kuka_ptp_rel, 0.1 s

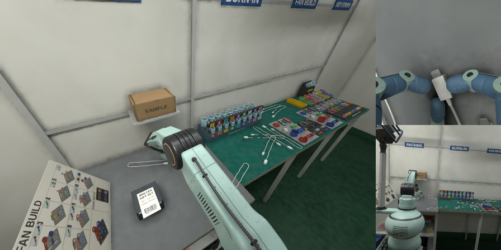R joints -6 59 63 -40 53 -71, 644 -55 6, 11 -49 -86, -18 84 -50, 22, tips 0 -18 133, 17 9 132, -17 8 132. Torso joints 266. Base. Camera 50 169 731, 71 -38 -59, -47 -88 0

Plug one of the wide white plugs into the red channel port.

GRIP(21.0)
SET_thumb({thumb_x 0.0, thumb_y 1.4, thumb_z 0.0})
SET_index({index_x 1.9, index_y 1.2, index_z -0.3})
SET_middle({middle_x -1.0, middle_y 0.6, middle_z -0.3})
